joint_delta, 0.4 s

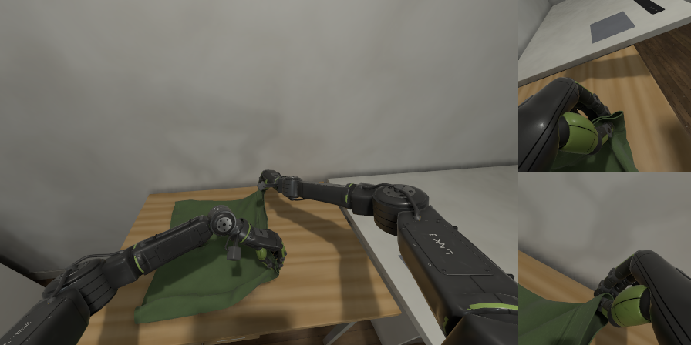R joints 77 24 -105 63 -158 19 -87, 705 -87 905, 32 32 -89, 93 9 36, 0, tips 15 45 122, 21 55 126, 3 53 124, -12 48 122, -28 50 109. L joints 53 22 -72 97 85 -57 -17, 360 -83 899, -29 -16 -94, -14 98 -12, 0, tips 16 -47 121, 20 -60 126, 4 -57 124, -12 -53 122, -27 -55 110. Torso joints 468. Base. Head -6 38. Camera 112 -14 1449, 79 -8 -61, -11 -99 0

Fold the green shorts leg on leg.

R500501500500499499500500t504524488i498482493m501494497r500500500l500500500 L500499499500499500502500t503480489i500519492m500505498r500501500l499500500 B500494500
